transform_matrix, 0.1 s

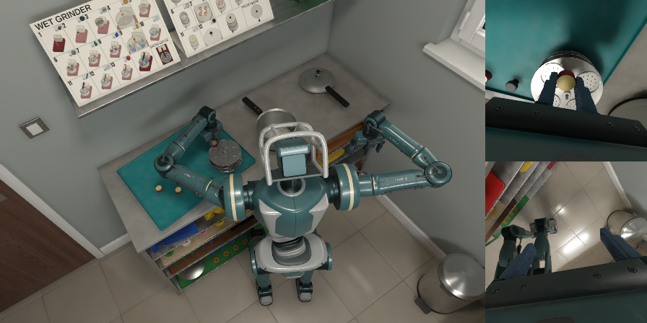R 275 -367 194, 0 0 -100, 0 -100 0, 110. L 460 308 118, -1 0 -100, 67 -74 0, 29. Base. Camera -614 140 1498, 57 2 -82, -7 -100 -7
right matrix: 1.000 -0.001 0.000 0.275 -0.001 -1.000 -0.001 -0.367 0.000 0.001 -1.000 0.194; gripper: 0.110
left matrix: 0.740 0.673 -0.007 0.460 0.673 -0.740 -0.004 0.308 -0.008 -0.002 -1.000 0.118; gripper: 0.029
base: 0.000 0.000 0.000

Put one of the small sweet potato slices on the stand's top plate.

right matrix: 1.000 -0.001 0.000 0.275 -0.001 -1.000 0.000 -0.367 0.000 0.000 -1.000 0.194
left matrix: 0.740 0.673 -0.005 0.478 0.673 -0.740 -0.006 0.268 -0.008 0.001 -1.000 0.110; gripper: 0.026
